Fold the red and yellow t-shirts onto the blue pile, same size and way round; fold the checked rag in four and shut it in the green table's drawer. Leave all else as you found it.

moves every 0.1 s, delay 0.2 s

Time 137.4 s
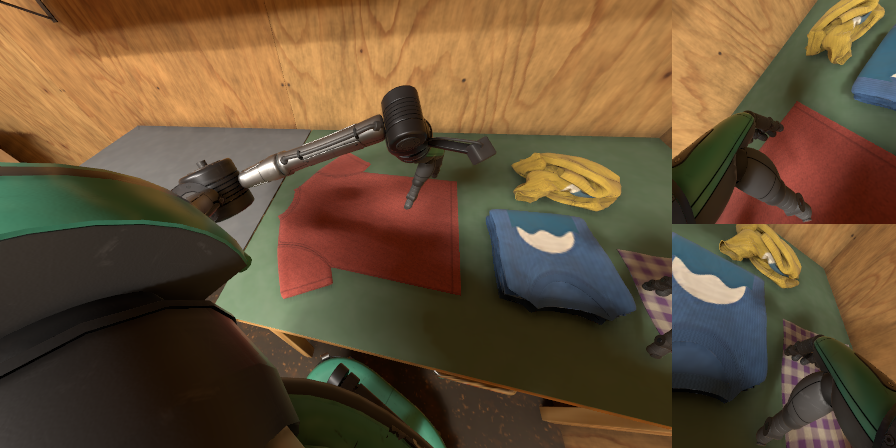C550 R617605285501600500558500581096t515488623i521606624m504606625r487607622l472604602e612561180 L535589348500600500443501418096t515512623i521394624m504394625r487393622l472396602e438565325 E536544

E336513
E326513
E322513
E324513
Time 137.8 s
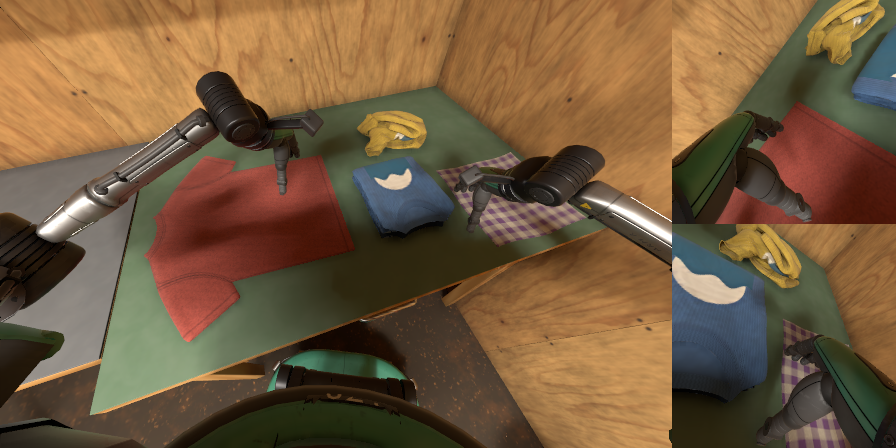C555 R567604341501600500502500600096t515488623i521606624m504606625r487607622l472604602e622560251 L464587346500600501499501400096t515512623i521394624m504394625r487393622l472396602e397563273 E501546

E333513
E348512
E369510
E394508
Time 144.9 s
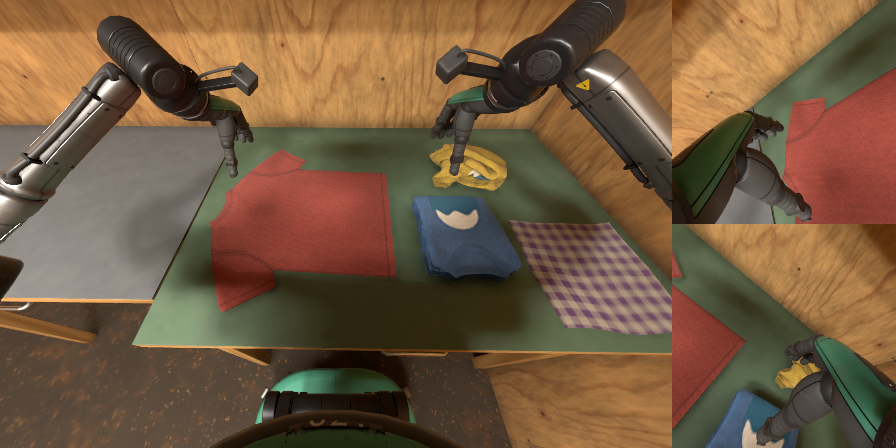C551 R557567350499600500500500600096t515488623i521606624m504606625r487607622l472604602e613556272 L453572354500600500501500400096t515512623i521394624m504394625r487393622l472396602e396558274 E500543

R468506500497502521500e499503500
R462505500495503525500e498505500
R457503499493505530500e497506500
R453498498490506535500e497507499
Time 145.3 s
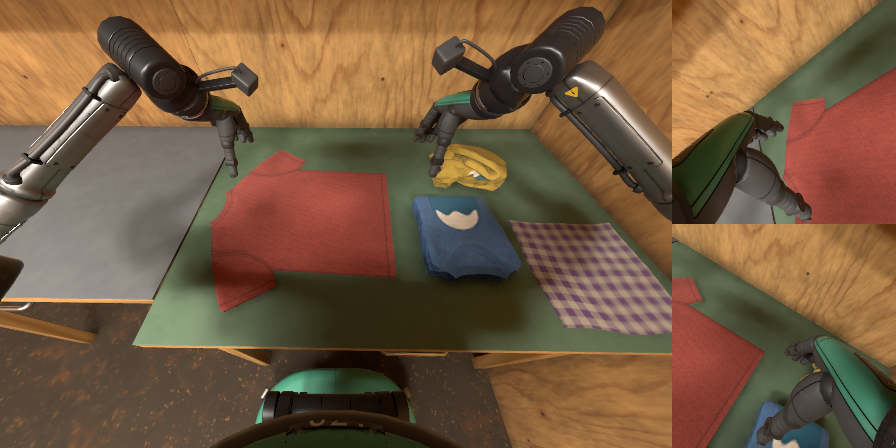C551 R547569350478598498502503600096t515488623i521606624m504606625r487607622l472604602e613557272 L453572354500600500501500400096t515512623i521394624m504394625r487393622l472396602e396558274 E500543

R451495496487508539500e497509499
R451489497483510543500e496509499
R453483498478512546500e496510499
R458476502473514550500e495510499
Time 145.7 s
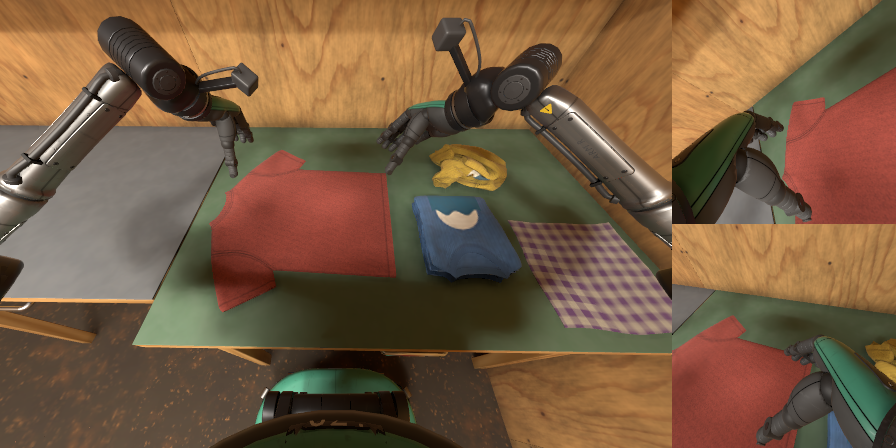C551 R526568349436576490505518598096t515488623i521606624m504606625r487607622l472604602e611560272 L453572354500600500501500400096t515512623i521394624m504394625r487393622l472396602e396558274 E500543

R466473506468516552500e495511498
R477471513464517554500e495512497
R489472520459518556500e494512497
R502478529455519558500e494513497
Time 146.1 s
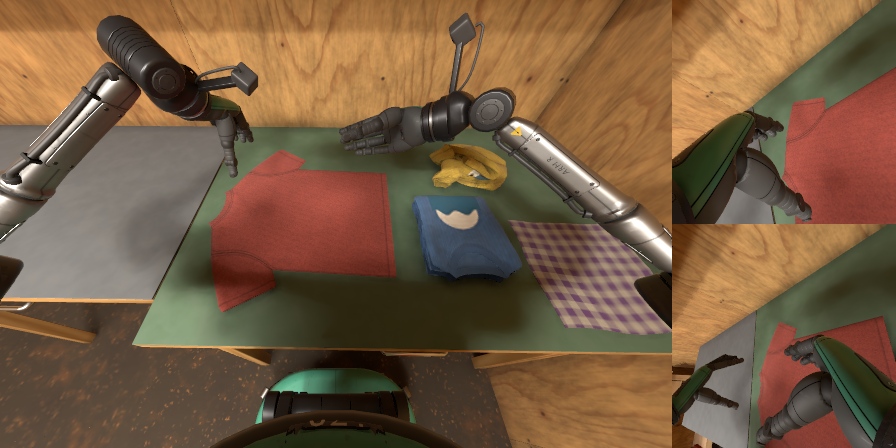C551 R507557350401513489498554584096t515488623i521606624m504606625r487607622l472604602e609564272 L453572354500600500501500400096t515512623i521394624m504394625r487393622l472396602e396558274 E500543

R514482536453519559500e494511498
R525487541452518561500e494509500
R532484542454517562500
R536482541457515562500
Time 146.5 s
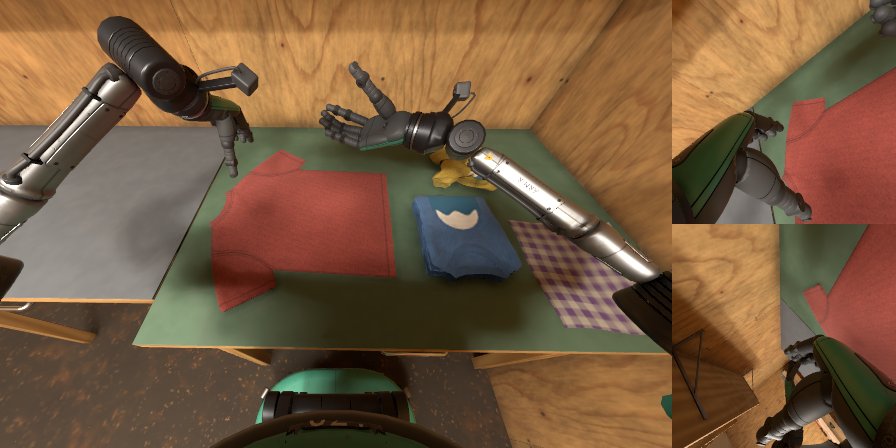C551 R507545362424442530458578546096t515488623i521606624m504606625r487607622l472604602e606568272 L453572354500600500501500400096t515512623i521394624m504394625r487393622l472396602e396558274 E500543

R537478538461514560500
R535481532464513558500e495486515
R531488526466512555500e496482516
R525498519466512552500e496482515
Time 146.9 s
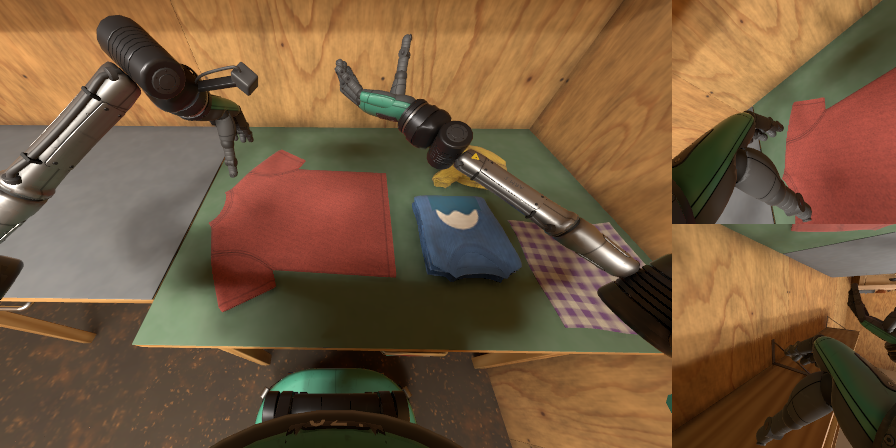C551 R524537381495440580410537522096t515488623i521606624m504606625r487607622l472604602e604568275 L453572354500600500501500400096t515512623i521394624m504394625r487393622l472396602e396558274 E500543

R520507513467512548500e495482515
R514515507467513545500e495482514
R511524503467514543500e494484513
R508532499467516540500e493486512
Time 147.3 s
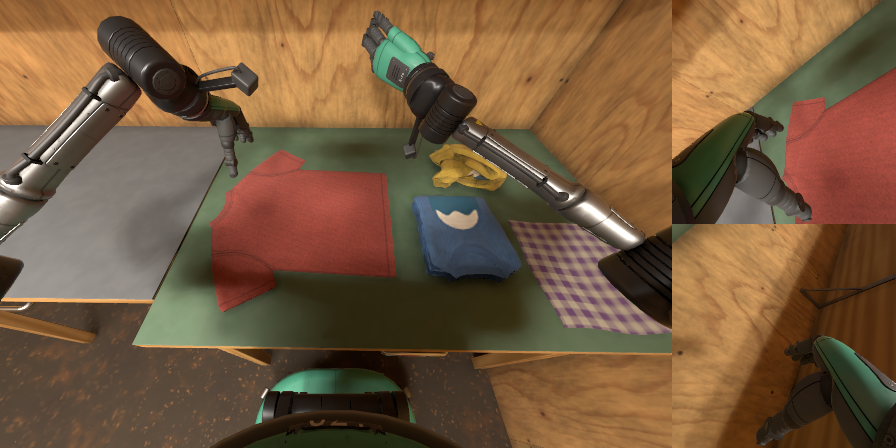C551 R537538390537497593409479535096t515488623i521606624m504606625r487607622l472604602e602561281 L453572354500600500501500400096t515512623i521394624m504394625r487393622l472396602e396558274 E500543

R506538496467517538500e492489511
R503540493468518535500e491492510
R501540490470519532500e490495509
R499536488472520528500e490496508
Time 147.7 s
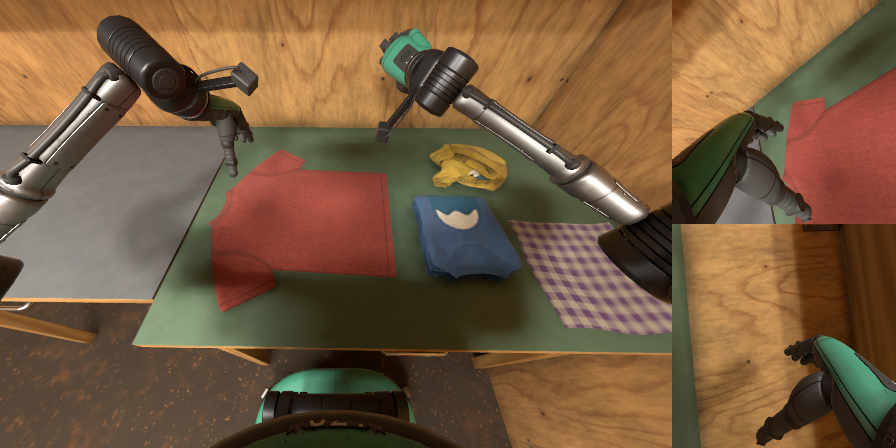C551 R541553390538560571441457568096t515488623i521606624m504606625r487607622l472604602e599555286 L453572354500600500501500400096t515512623i521394624m504394625r487393622l472396602e396558274 E500543

R497532486474519524500e490497507
R496527485477517520500e491498506
R495521486481515517500e492498505
R496517488484513513500e494498504
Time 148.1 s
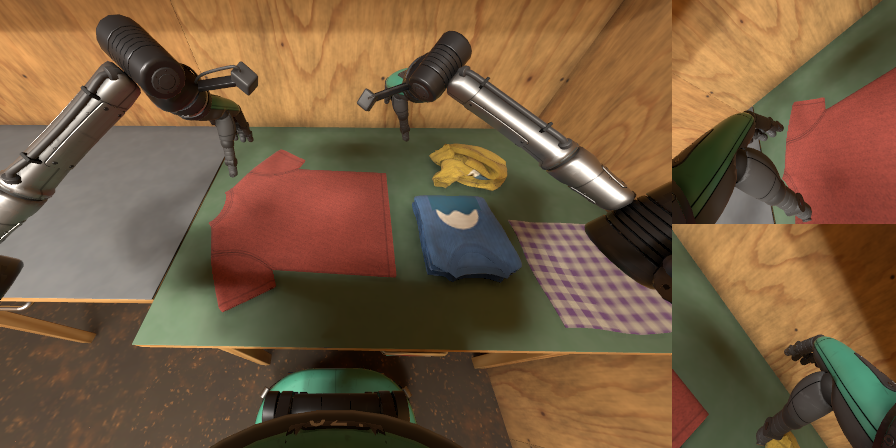C551 R540570383520593531480473594096t515488623i521606624m504606625r487607622l472604602e595554289 L453572354500600501501501400096t515512623i521394624m504394625r487393622l472396602e396558274 E500543

R496512490487510509500e495498504
R497508492490507506500e496499503
R498504495494505504500
hold
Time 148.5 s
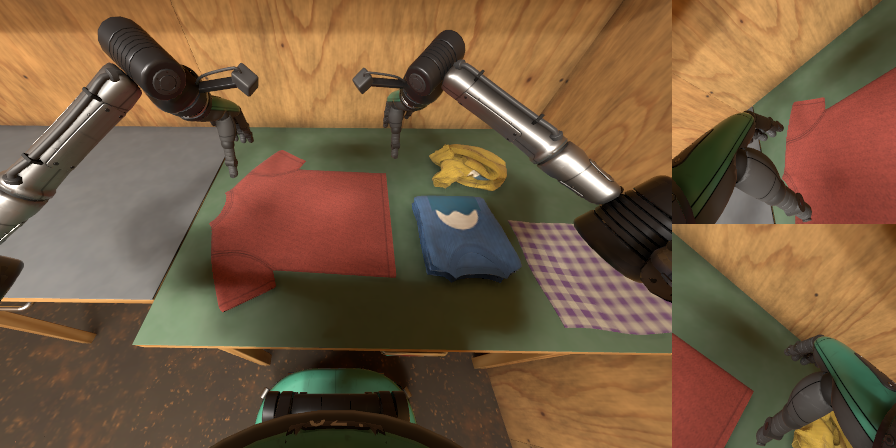C551 R537578377503600505501495600096t515488623i521606624m504606625r487607622l472604602e593553291 L453572354500600500501500400096t515512623i521394624m504394625r487393622l472396602e396558274 E500543

hold
hold
hold
hold
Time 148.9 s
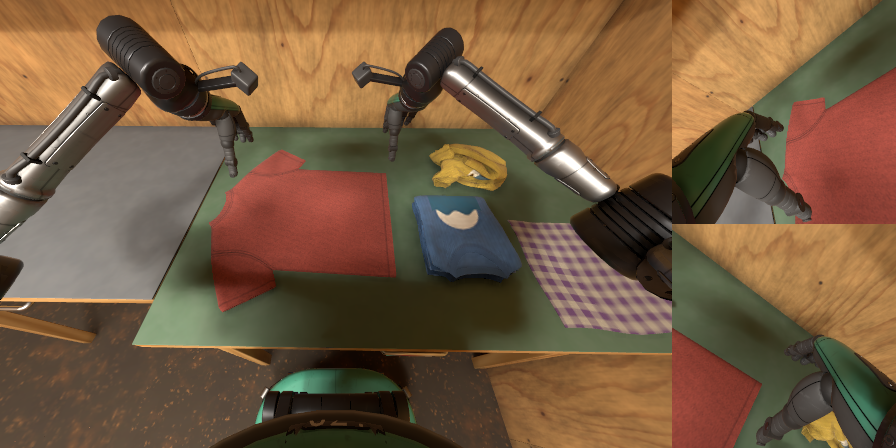C551 R537579376500600500506500600096t515488623i521606624m504606625r487607622l472604602e592553291 L453572354500600500501500400096t515512623i521394624m504394625r487393622l472396602e396558274 E500543

hold
R499499500
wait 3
R500500500t500504501i500496501m500496500r500496500l500497502 L502500506t500496501i500504501m500504500r500505500l500503502
R499501501t500510501i500490501m500490500r500490500l500493504 L503500512t500490501i500510501m500510500r500510500l500507504
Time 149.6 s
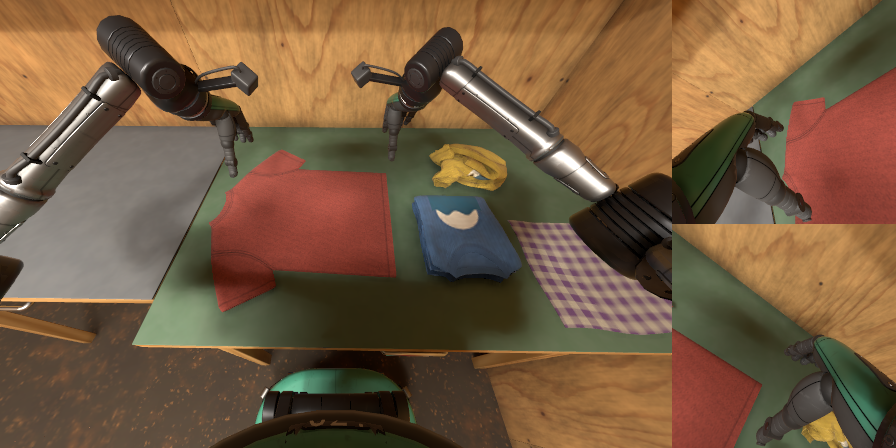C551 R536579376500600500506500600096t515488623i521606624m504606625r487607622l472604602e592553291 L453572354500600500501500400096t515512623i521394624m504394625r487393622l472396602e396558274 E500543

R499503502t500510501i500488501m500488500r500488500l500491504 L505501520t500490501i500512501m500512500r500512500l500509505
R498505502t500512500i500488500m500488500r500488500l501491504 L506503525t500488500i500512500m500512500r500512500l501509504
R498506503t500512500i500489500m500488500r500488500l501492503 L507504528t500488500i500511500m500512500r500512500l501510503
R498507503t500512500i500489500m500488500r500488500l500491502 L508506529t500488500i500511500m500512500r500512500l500509502
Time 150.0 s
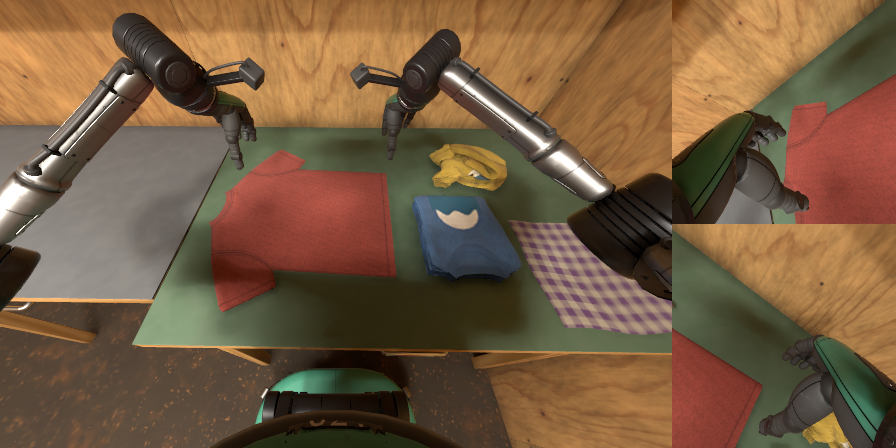C551 R536580376500600500506500600082t515498624i521594626m504595625r488596622l472596606e591553292 L454572360500600500501500400081t515502624i521406626m504405625r488405622l472404606e399558277 E500543

R498507502t500513500i500489500m500488500r500488500l500489501 L507507529501501500500t500487500i500511500m500512500r500512500l500508501
R498508502t500503500i500499500m500499500r500495500l500493500 L507509528t500497500i500501500m500501500r500505500l500505500
R498509502t500513499i500495500m500498500r500496500l500495500 L507510526t500487499i500505500m500502500r500504500l500506500
R499509502t500501500m500496500r500497500l500496500 L506511525t500499500m500504500r500503500
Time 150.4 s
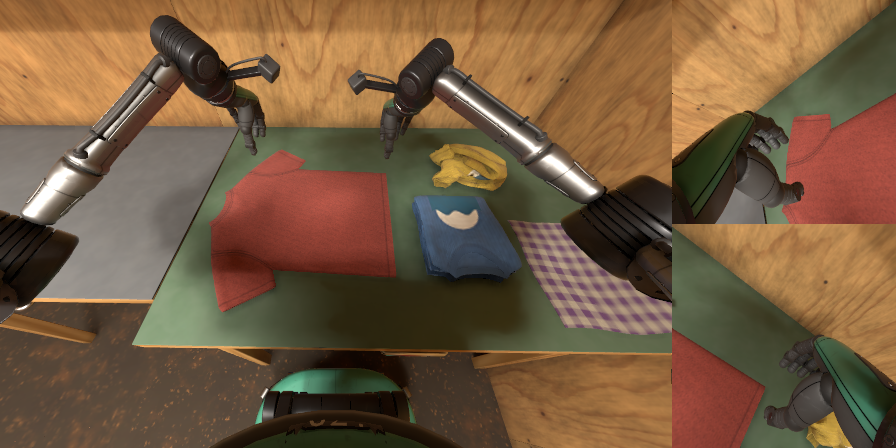C551 R535583378500600500506500600052t515513624i521580626m504581625r488580622l473583609e590554292 L457575372500600500500500400052t515487624i521420626m504419625r488420622l473415609e407558284 E500543

R499509502t500503500m500495500 L506512525t500497500m500505500l500504500
R499509502t500501500m500499500 L506513524t500498500i500502500m500501500l500502500
R498510502t501514498i500493499m500498499 L505514523t501486498i500507499m500502499
R499511502t500499500i500499500m500498500 L505514522t500501500i500501500m500501500
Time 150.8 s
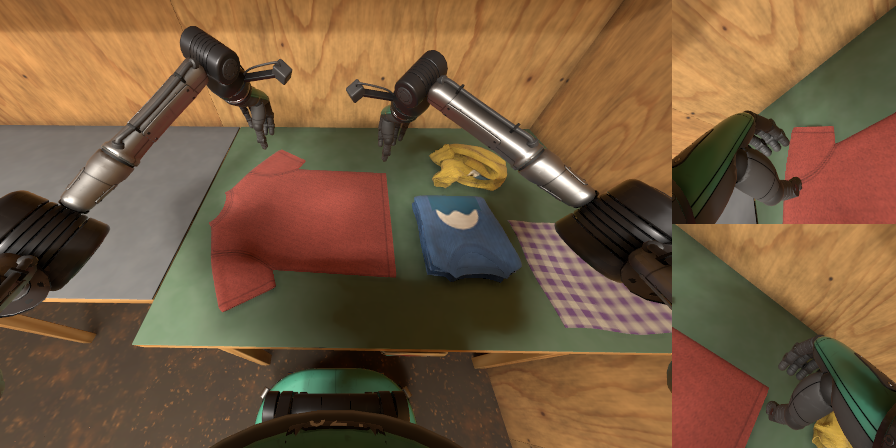C551 R534587379500600500506500600045t515517624i521577626m504578625r488577622l473579609e589556292 L460580382500600500500500400045t515483624i521423626m504422625r488423622l473421609e414558289 E500543

R499512502t500496500i500501500 L505514520500501500500t500504500i500499500
R500511502 L505515519
R500511502 L504515519501500500500
R500511501 L504516518
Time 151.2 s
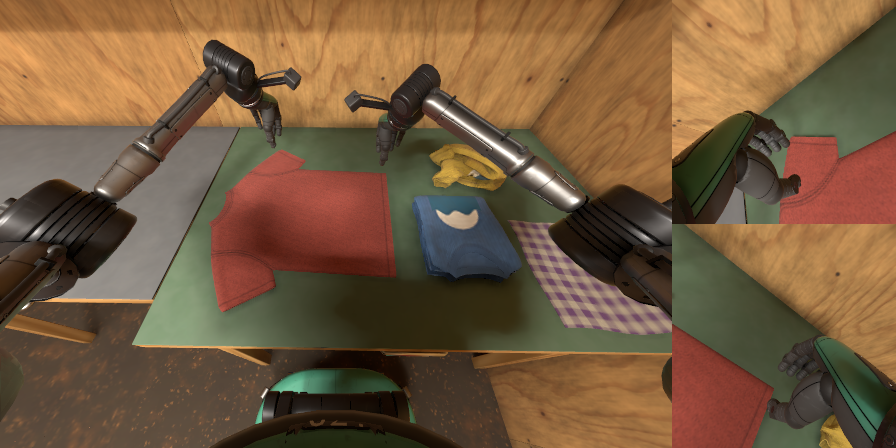C551 R534592380500600500506500600042t515519624i521575625m504576625r488577622l473579609e588557291 L462586391500600499499499400042t515481624i521425625m504423625r488423622l473421609e422557293 E500543

R500513501 L504519516
R500514501 L504521515
R500514501 L503522513
R500513501 L502522511
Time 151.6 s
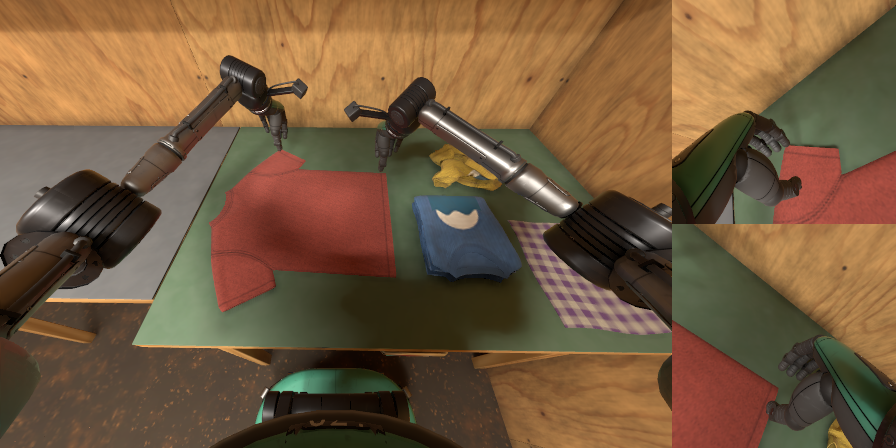C551 R534597380500600500506500600044t515517624i521576625m504576625r488577622l473579609e588559291 L463593398500600499499499400043t515482624i521424625m504423625r488423622l473421609e430556296 E500543

R500511500 L502519508
R500509500 L501514506
L500507503
L500502501
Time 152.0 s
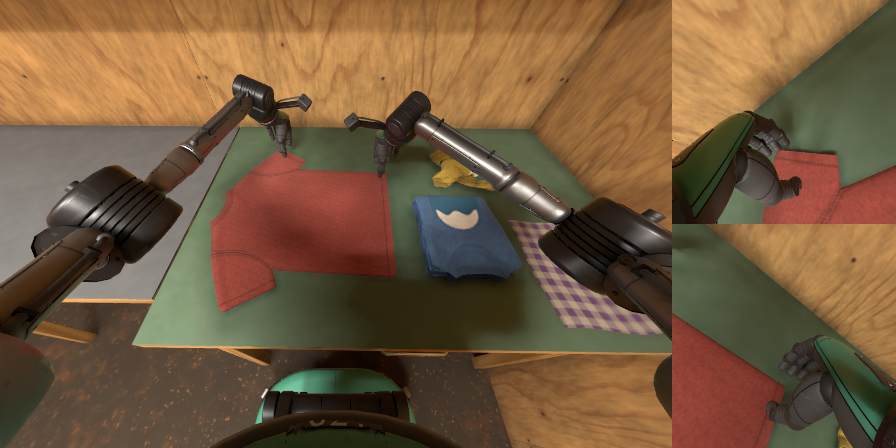C551 R534602381500600500506500600044t515517624i521576625m504576625r488577622l473579609e587561290 L464602403500600500499500400043t515482624i521424625m504423625r488423622l473421609e437556297 E500543

hold
hold
R500500500
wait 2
L499499500
hold
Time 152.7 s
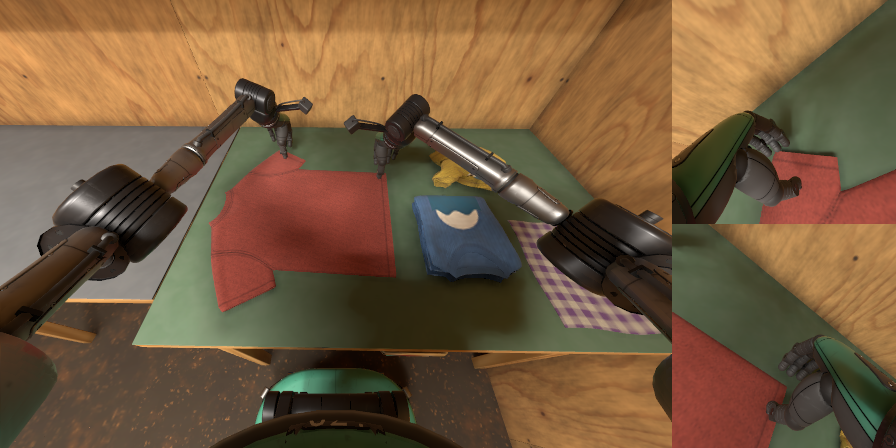C551 R534603381500600500506500600044t515517624i521576625m504576625r488577622l473579609e587562290 L464603403500600500499500400043t515482624i521424625m504423625r488423622l473421609e438555298 E500543

hold
hold
R500503499e502498500 L500504500
R500507499 L500508499
R500510500 L500511499
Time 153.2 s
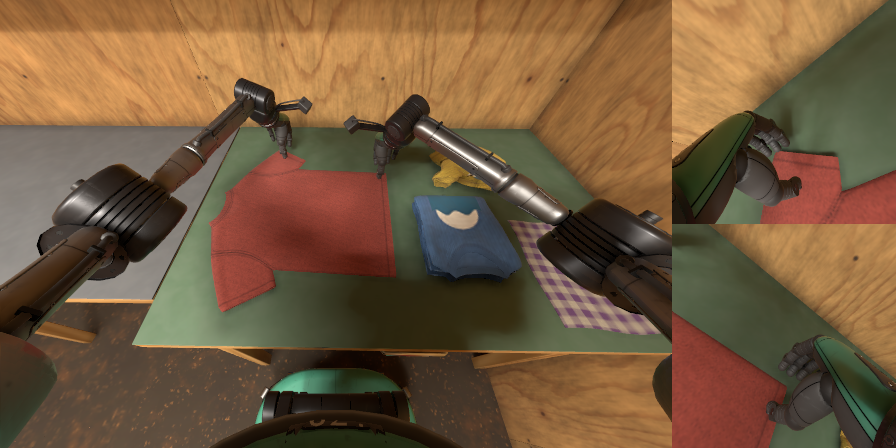C551 R534603381500600500506500600044t515517624i521576625m504576625r488577622l473579609e587562290 L464603403500600500499500400043t515482624i521424625m504423625r488423622l473421609e438555298 E500543

R500510500 L500509500
R500506500 L500505500
hold
hold
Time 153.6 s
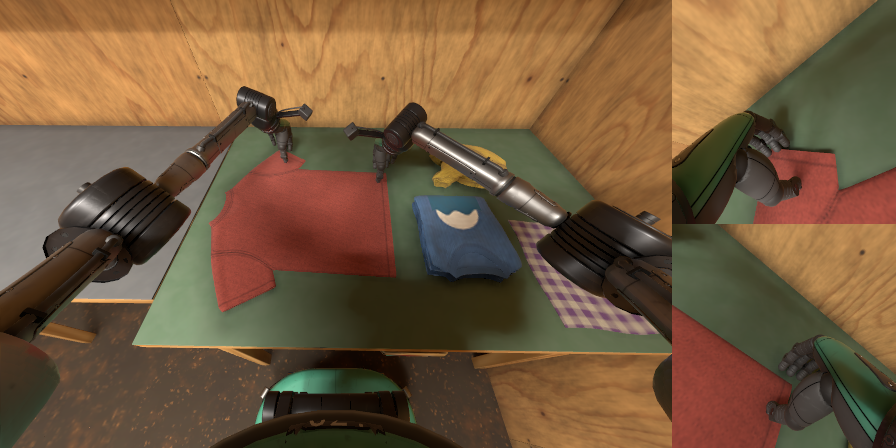C551 R534607381500600500506500600044t515517624i521576625m504576625r488577622l473579609e587562290 L464607403500600500499500400043t515482624i521424625m504423625r488423622l473421609e439556297 E500543

hold
R500501500 L500501500
R500503500 L500503500
R500504499 L501503500
R500503499 L501503500
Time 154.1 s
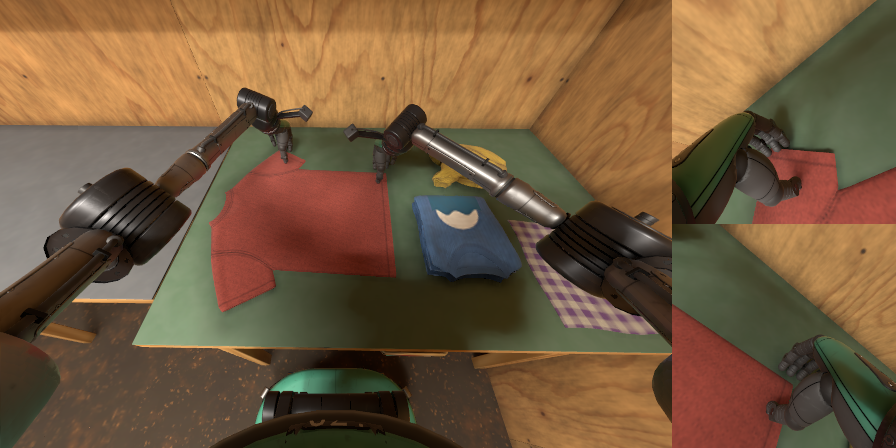C551 R534607381500600500506500600044t515517624i521576625m504576625r488577622l473579609e587562290 L464607403500600500499500400043t515482624i521424625m504423625r488423622l473421609e439557297 E500543

hold
L500503499
hold
Rt500500501 Lt500500501m500500501
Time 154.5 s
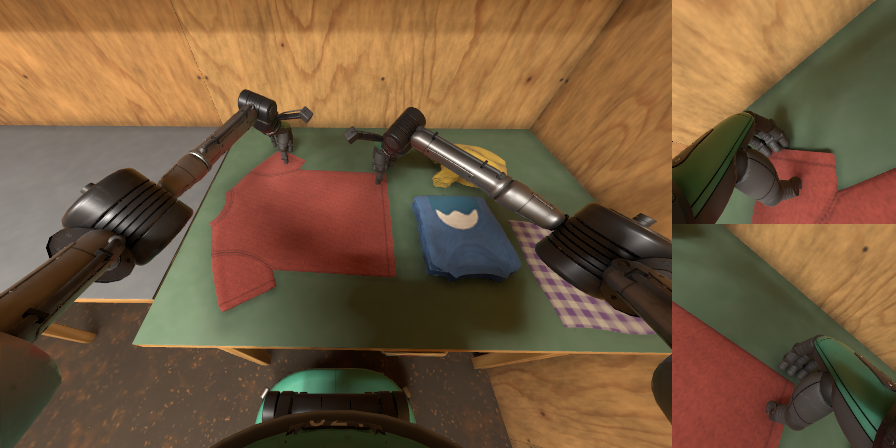C551 R534608381500600500506500600043t515518624i521576625m504576625r488577622l473579609e587563290 L464608404500600500499500400043t515482624i521424625m504424625r488423622l473421609e440557298 E500543

R500501500
R500502500 L500504499
R500504500t499499500 L500506499t500501500
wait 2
Rt500505500i500495500m500495500r500495500l500494500 Lt500495500i500505500m500505500r500505500l500506500
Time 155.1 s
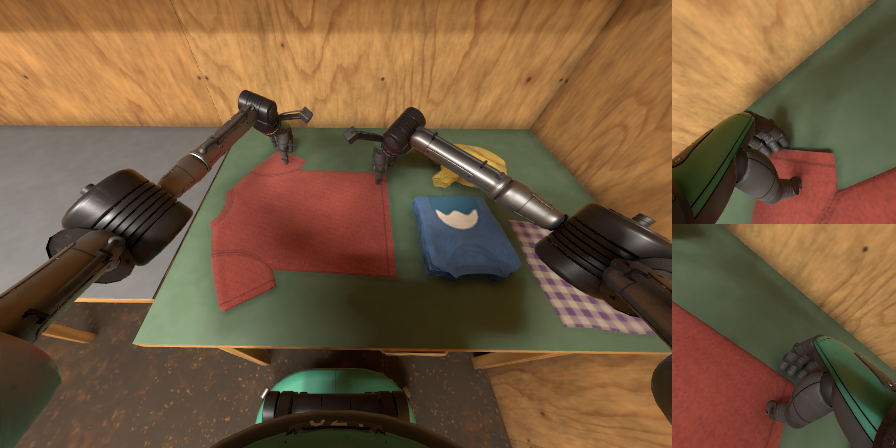C551 R534608381500600500506500600043t515518625i521576625m504576625r488577622l473579609e587563290 L464608404500600501499501400043t515482625i521424625m504424625r488423622l473421609e439557298 E500543

L500505500
Ri500495500m500495500r500495500l500494500 L500504500i500505500m500505500r500505500l500505500
Rt500505500i500495500m500495500r500495500l500495500 Lt500495500i500505500m500505500r500505500l500505500
R501503502t500505500i500495500m500495500r500495500l500495500 Lt500495500i500505500r500505500l500505500
Rt500506500i500495500m500495500r500495500l500495500 Lt500494500i500505500m500504501r500505500l500505500
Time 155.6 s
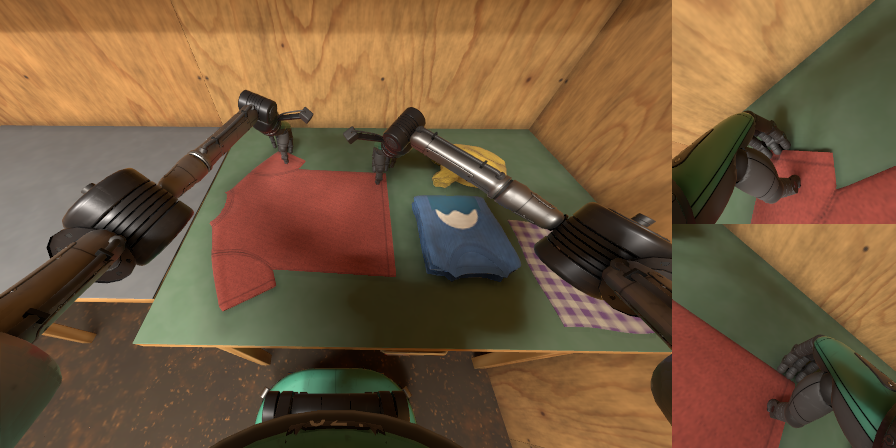C551 R534608381500600500506500600036t515520625i521571625m504571625r488572622l472573609e586563290 L464608404500600501499501400036t515479625i521429625m504428625r488428622l473427609e440557298 E500543

Rt500506500i500495500m500495500r500495500l500495500 Lt500493500i500505500m500504501r500505500l500505500
Rt500507500i500495500m500495500r500495500l500495500 Lt501493499i500505500m500504500r500505500l500505500
Rt500507500i500495500m500495500r500495500l500495500 Lt501493499i500506500m500505500r500505500l500505500
Rt500507500i500494500m500495500r500495500l500495500 Lt500494500i500506500m500505500r500505500l500505500
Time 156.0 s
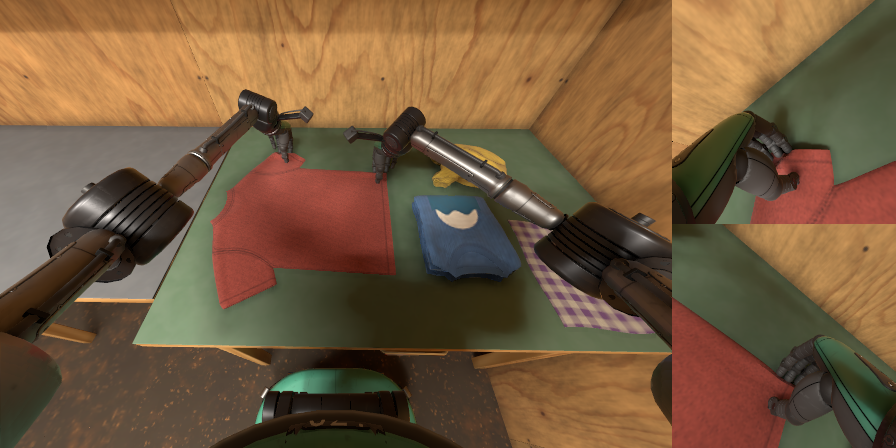C551 R534608381500600500506500600026t515524625i521565626m504565625r488566622l472566609e586563290 L464608404500600500499500400026t514475625i521435626m504433625r488434622l473433609e440557298 E500543

Rt500508499i500494500m500495500r500495500l500495500 Li500506500r500505500l500505500
Rt500508499i500494500m500495500r500495500l500495500 Lt500495500i500506500m500504501r500505500l500505500
Rt500507500i500494500m500495500r500495500l500495500 Lt500493500i500506500m500504501r500505500l500505500
Rt500506500i500494500m500494500r500495500l501495500 Lt500493499i500506499m500505500r500505500l500505500
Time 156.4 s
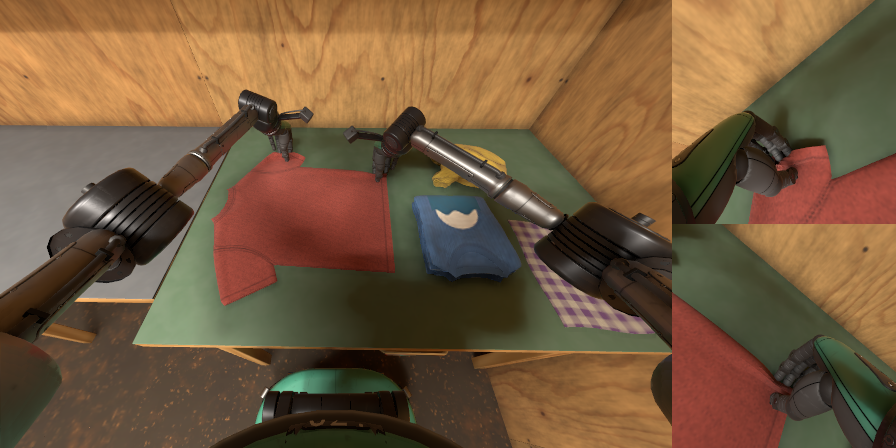C551 R534608381500600500506500600013t515530625i521558626m504558626r488560622l472560609e586563290 L464608404500600500499500400013t515469625i521442626m504439625r488441622l473440609e440557298 E500543

Rt501507500i500493499m500494500r500494500l501495500 Lt500493499i500507499m500505500r500505500l500505500
Rt501508499i500493498m500494499r500494500l500495500 Lt500493499m500505500r500506500l500505500
Rt501505499i500496499m500498499r500494500l500495500 Lt501498499m500504500r500506500l500505500
Rt502517494i499490496m500496497 Li500505498m500504500
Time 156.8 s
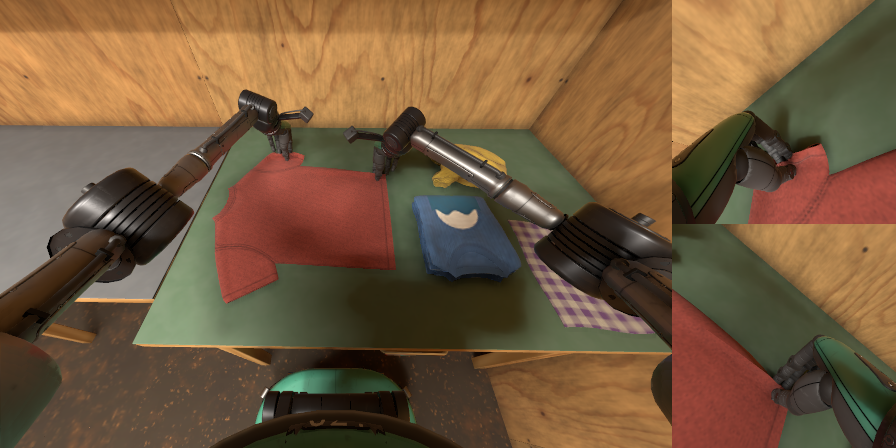C551 R534608381500600500506500600002t514535625i521552626m504552626r488553622l473554609e586563290 L464608404500600500499500400003t514465625i521448626m504445625r488447622l473446609e440557298 E500543

Rt503528488i498485493m501493496 L499504500m500505500
Rt504535483i497480491m501491495 Li499502499
Lt501491498i499503499m500500499
Lt502479493i498510496m500502498
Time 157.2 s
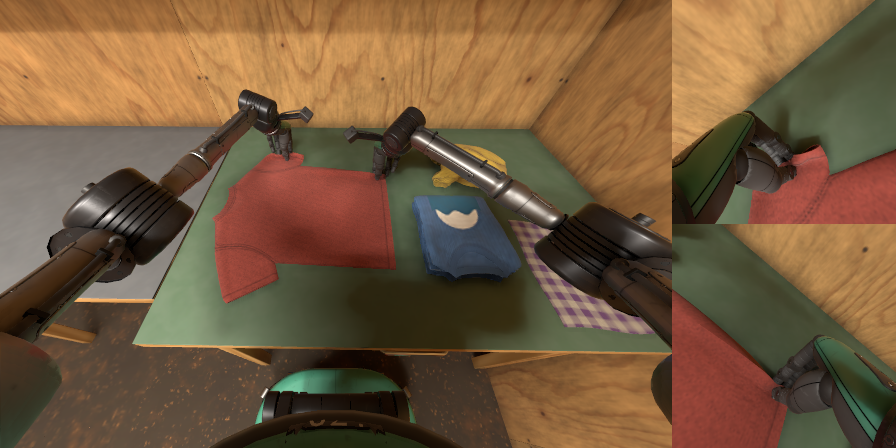C551 R534608381500600500506500600000t515537625i521551626m504550625r488547622l472549609e586563290 L464608404500600500499500400001t515466625i522450625m504450625r488453622l472451609e440557298 E500543

Lt504469487i498516493m501505497
Lt504467485i498518492m501507497
R500504500500500500500
hold
Lt504468485i497519491m500508496
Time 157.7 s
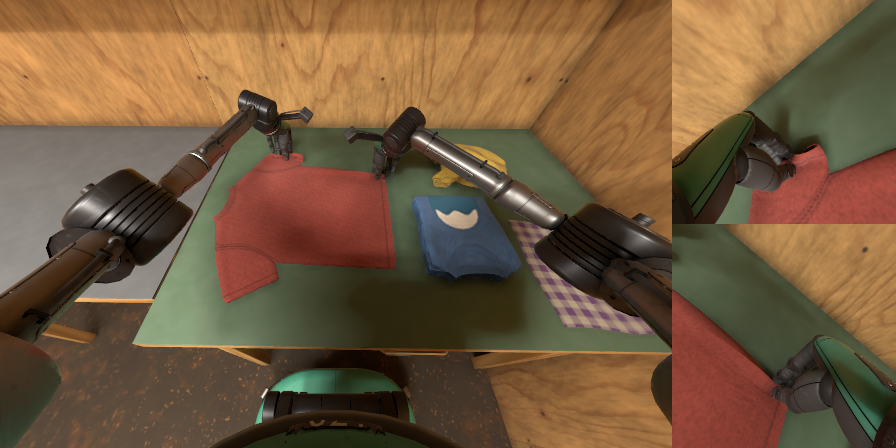C551 R534608381500600500506500600000t515538625i522550626m505550625r488547622l472549609e586563290 L464608404500600500499500400000t515463625i522449626m504451625r488453622l473451609e440557298 E500543

R500503500 L500502500t504467485
R500501500 L500499500
R500498500 L499495499
R500494499 L499490498i497520491
R501491498 L500486496
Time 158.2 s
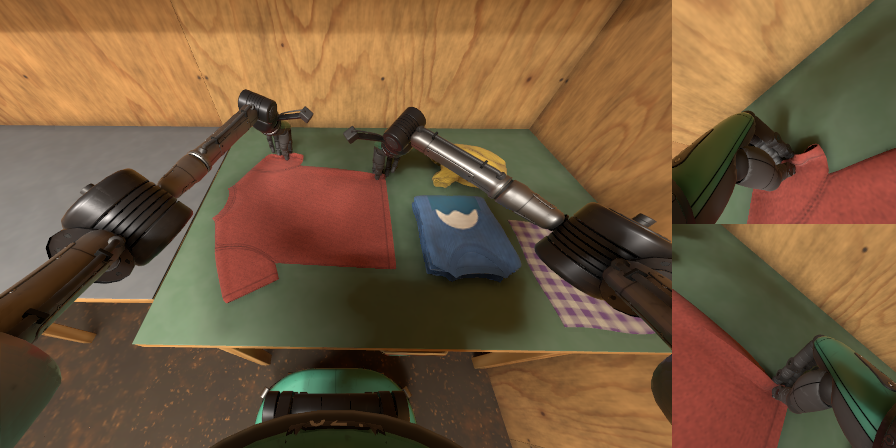C551 R534608381500600500506500600000t515538625i522550626m505550625r488547622l472549609e587563290 L464608403500600500499500400000t515462625i522449626m503451624r488453622l473451609e439557298 E500543

R501489498 L500484495e490496499
R500490497 L500484495e490496499
R499490497 L499485495e490497499
R499491496 L500486494
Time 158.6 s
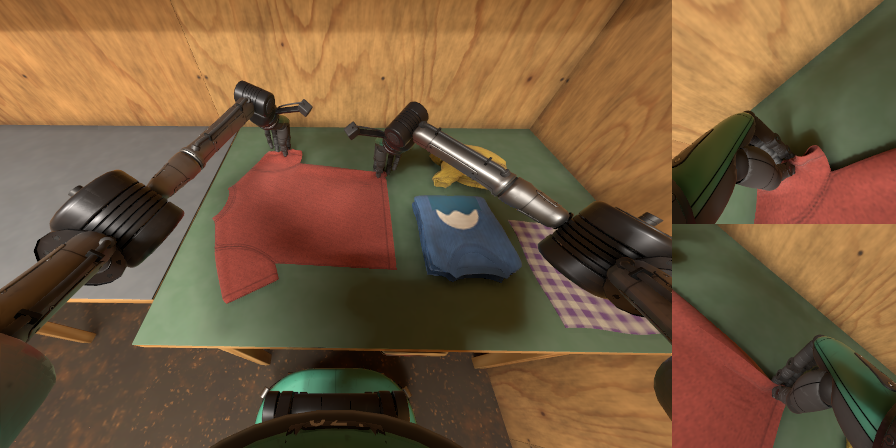C551 R534605380500600500506500600000t515538625i522550626m505550625r488547622l472549609e587562290 L464603402500600500499500400000t514462625i521449626m503452624r488453622l473451609e436557297 E500543

R500491496 L500485492
R500492496 L500485491
R500493495 L499487491
R499493495 L499489492
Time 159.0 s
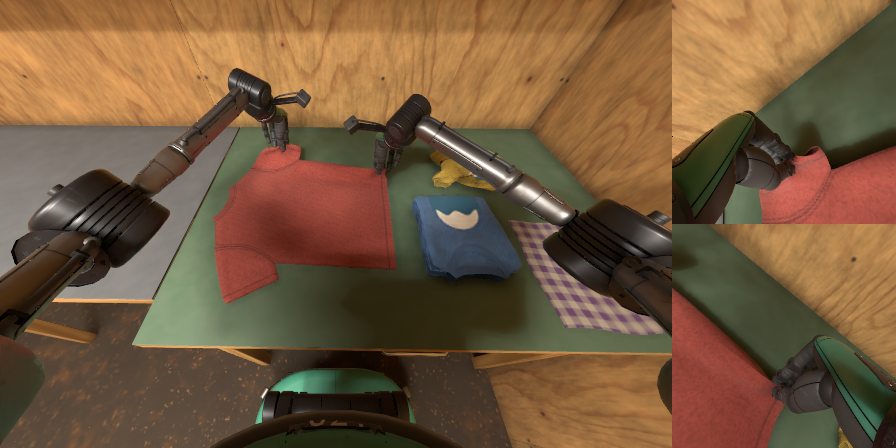C551 R534601379500600500506500600000t515538625i522550626m505550625r488547622l472549609e589561289 L464597399500600500499500400000t514462625i521449626m503452624r488453622l473451609e432556296 E500543

R500495496 L500491494
R500497498 L500494496
hold
hold
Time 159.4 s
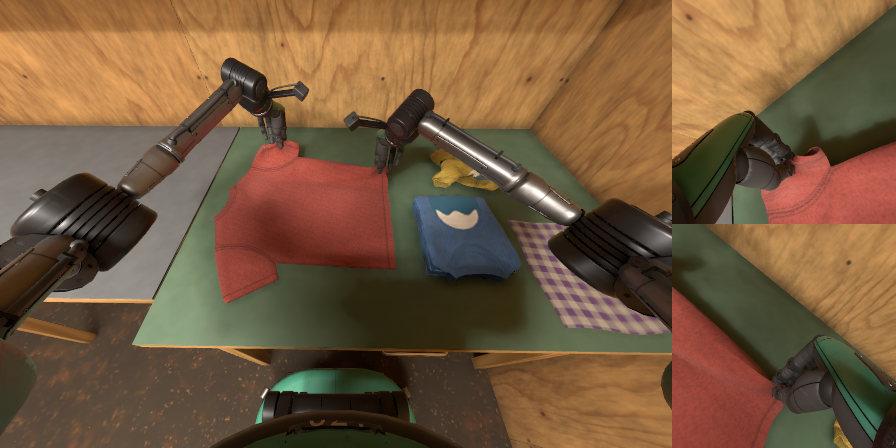C551 R534599377500600500506500600000t515538625i522550626m505550625r488547622l472549609e590561289 L464592396500600500499500400000t514462625i521449626m503452624r488453622l473451609e428557295 E500543

R500500499 L500500499
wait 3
R500500500
hold
R500499499501500500500 L500497497501500500500
R500498498502500500500 L499494493502500500500
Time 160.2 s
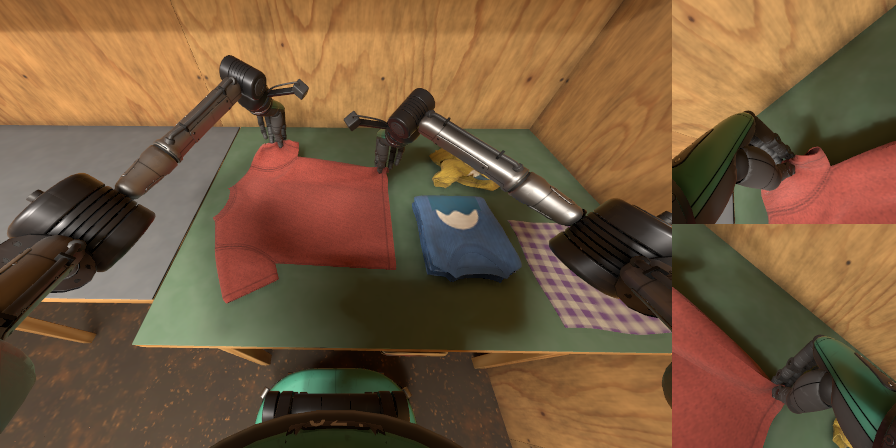C551 R534599377500600500506500600000t515538625i522550626m505550625r488547622l472549609e590561289 L464591396500600500499500400000t514462625i521449626m503452624r488453622l473451609e427557295 E500543

R500498496503500500500 L498490488503500500500
R499498495504500500500 L499488485504500500500
R499498494505500500500 L499488482504500500500
R499498493505500500500 L499490480504500500500
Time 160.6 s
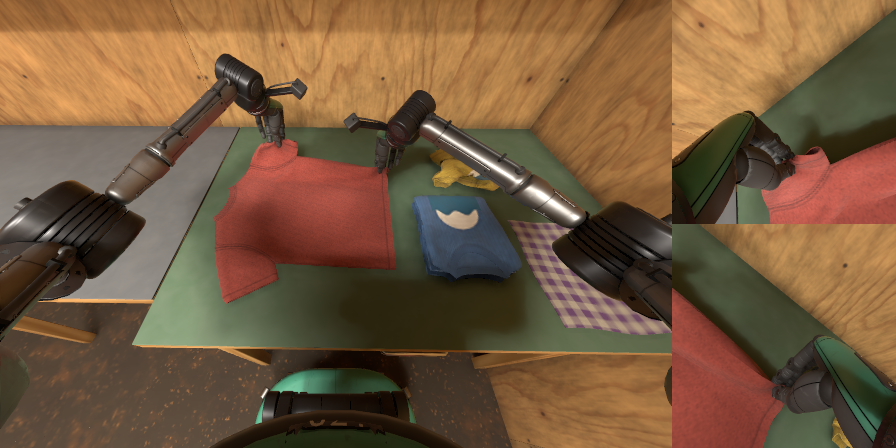C551 R534598376500600503506497600000t515538625i522550626m505550625r488547622l472549609e591561288 L464588393500600504499504400000t514462625i521449626m503452624r488453622l473451609e424558293 E500543

R500499493506500499500 L498492479505500500500
R500500492507500499500 L498494478507500500500
R500501492507500500500 L499496476507501500500
R500501491508500500500 L499497475508501500500
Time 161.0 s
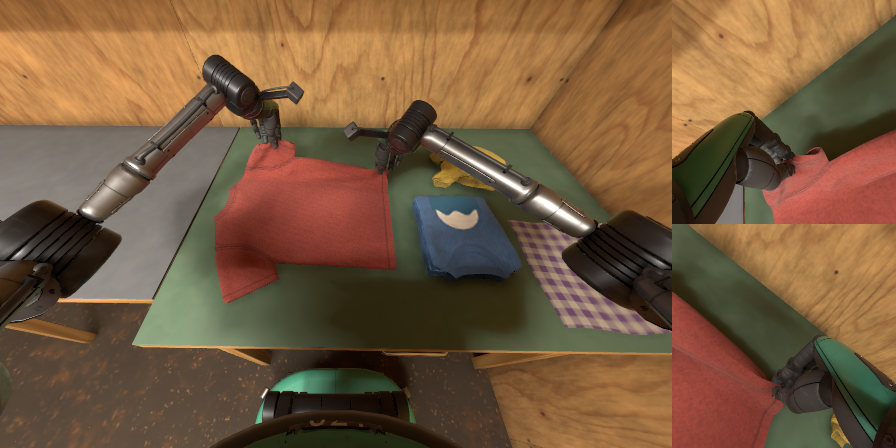C551 R533598374501599512506488599000t515538625i522550626m505550625r488547622l472549609e594562286 L463585385500599511500511401000t514462625i521449626m503452624r488453622l473451609e416561288 E500543

R499501491508500499500e509502492 L499499476508500500500e478506481
R499502491508500499500 L499501476508500500500
R499502493508500500500 L499503477507500500500
R500503493507500500500 L499505477507500499500
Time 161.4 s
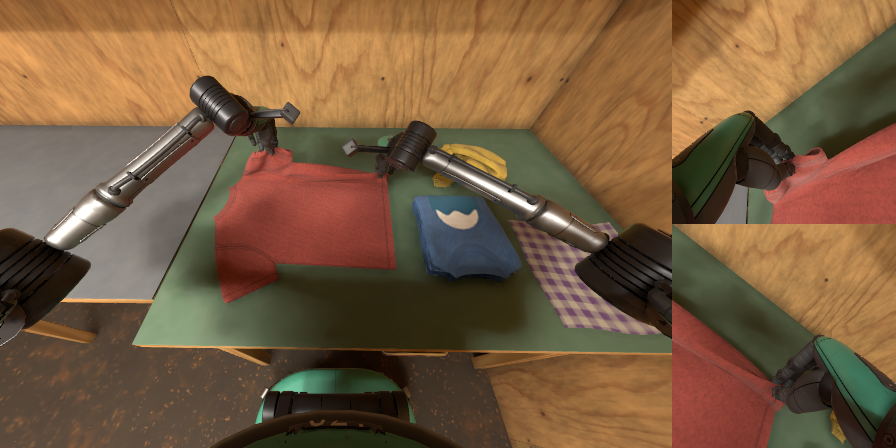C551 R533598371502597523505477597000t515538625i522550626m505550625r488547622l472549609e598564282 L463583375500597523499523403000t514462625i521449626m503452624r488453622l473451609e407565280 E500543

R500504493507500500500 L499509478506500499500
R500504493507500500500 L498512478506500500500
R500505493507500499500 L498514479507500500500
R500504494507500499500 L499514480507500500500
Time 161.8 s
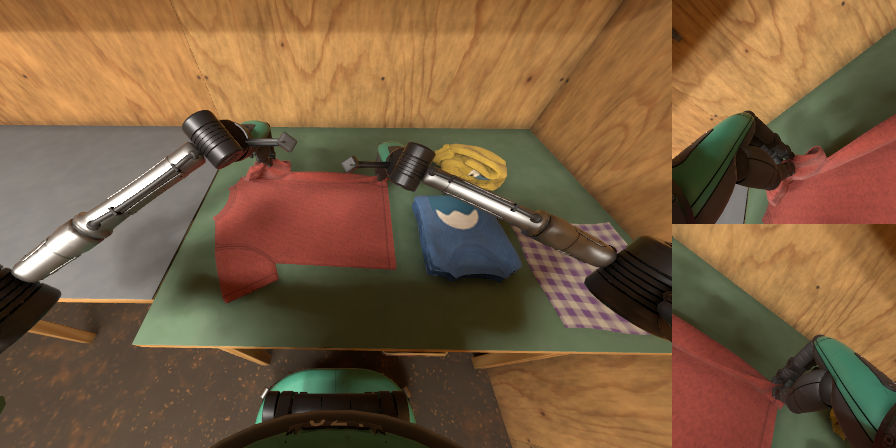C551 R533599368502594533505467594000t515538625i522550626m505550625r488547622l472549609e600566279 L462586367500594533499533406000t514462625i521449626m503452624r488453622l473451609e400567272 E500543

R500505494507500500500 L500515481506500500500
R500505494506500500500 L500515482506500500500
R500506494506501500500 L499516484505500500500
R499505494506500500500 L499517485505501500500
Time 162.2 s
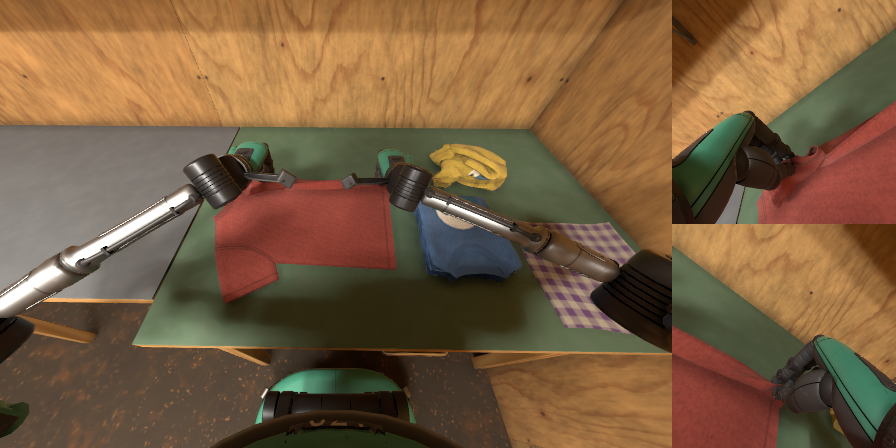C551 R533601366502591542505458591000t515538625i522550626m505550625r488547622l472549609e602568276 L462592359500591542500542409000t514462625i521449626m503451624r488453622l473451609e395570263 E500543

R499506495505500500500 L499518486505500500500
R500505496505500500500 L499517487505500500500e495502487
R500504496504500500500 L499515490504500500500
R500503497503500499500 L500511493503500500500
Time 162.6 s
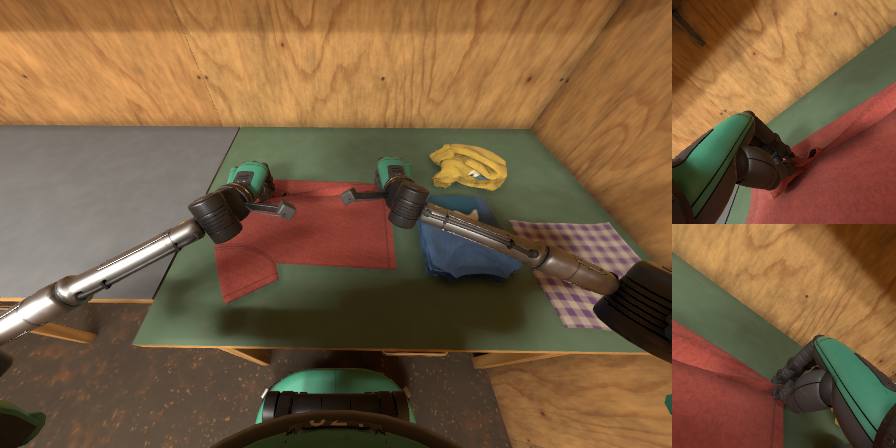C551 R533603364503587549505451587000t515538625i522550626m505550625r488547622l472549609e603571273 L461599353500587549499549413000t514462625i521449626m503451625r488453622l473451609e393572256 E500543

L500506496
R500501499501500500500
L500500500
hold
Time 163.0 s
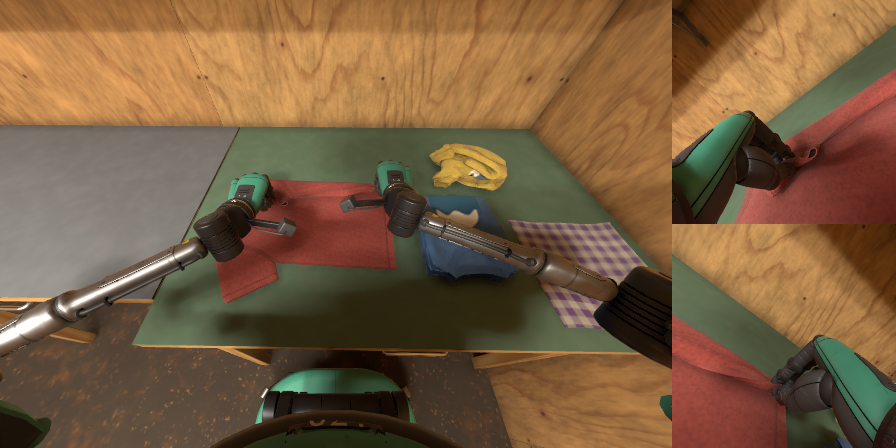C551 R533604363503585552504448585000t515538625i522550626m505550625r488547622l472549609e603572272 L461603351500585552499552415000t514462625i521448626m503451625r488453622l473451609e392573253 E500543

hold
R500500499498500500500t504533484 L500501499499500500500
R500500498497500500500t503525489i497489495m500496497r500504500l499504501 L500501497497500500500t504476489i499513494m502502498r500496500l499496501
R500499497496500500500t501507496i499504500m499506499r499514501l499510501 L500501495496500500500t502494497i500498500m501492500r499487501l499489501
R500500495495500500500t500492500i499513500m499514501r500516500l499517501e502495502 L499501493496500500500t501508499i500488499m501488500r500484500l500484500
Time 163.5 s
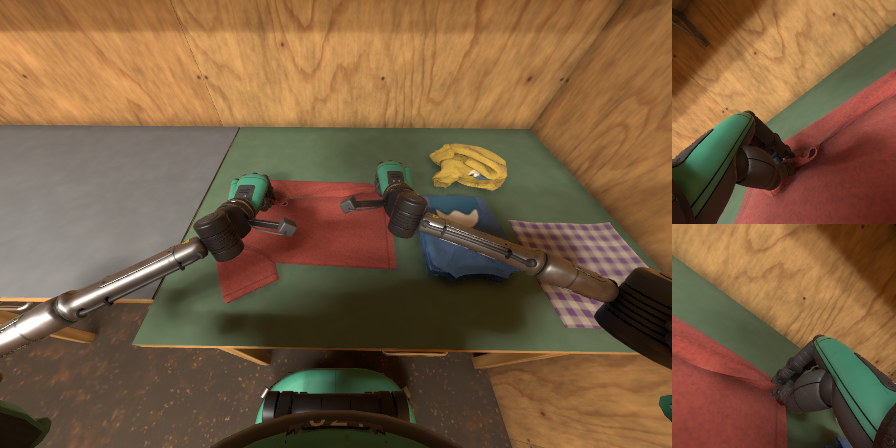C551 R533604363503586552505448585000t515538625i522550626m505550625r488547622l472549609e603572272 L461603351500586552499552414000t514462625i521448626m503451625r488453622l473451609e392573253 E500543

R500500494495500500500t501488500i500514500m500512500r501510500l500516500e502495502 L499501492495500500500t501512500i500487500m500488500r500489500l500487500
R500501492496500500500t501485501i500514499m500511500r500508499l501509499e502497501 L499501491495500500500t500514501i500486499m500489501r501492499l501494499
R500501492496500501500t500493500i500505499m500504500l501504499e502498499 L499501491496500500500t500506501i500495500m500494501l500496499
R500501491496500501500t500499500 L499501491496500500500r500497500
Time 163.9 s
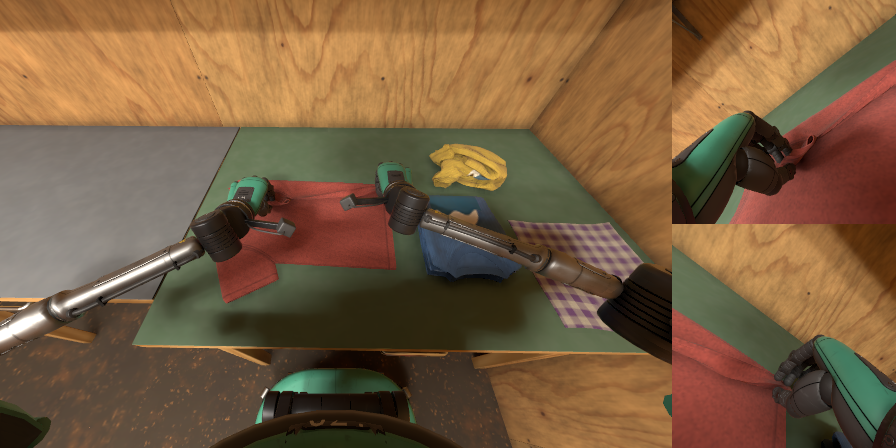C551 R533605361503589546505454588013t515534624i521561626m504562625r488562622l471564610e604571272 L461604348500589546499546411012t515467623i521439626m504440624r487438622l472436610e391572253 E500543

R500499491496500500500i500498500r500501500 L499500491496500500500t500499500i500502500
R499500491495500500500 L499500491495500500500
R499499492495500500500 L500499491495500500500
R499500491496500500500 L500499491496500501500
